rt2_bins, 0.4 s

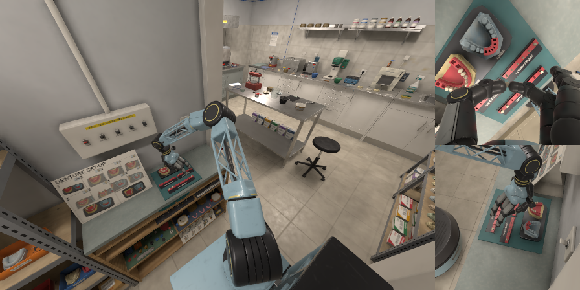R 784 -3 79, -8 -16 -98, -72 -67 16, 3, tips 0 -14 158, 30 94 176, 0 12 160, -30 94 176. Camera 10 155 914, 63 -44 -64, -57 -82 0

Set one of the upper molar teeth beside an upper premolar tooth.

0 179 156 128 123 128 224 255 128 128 128 128 128 128 128 128 128 128 128 128
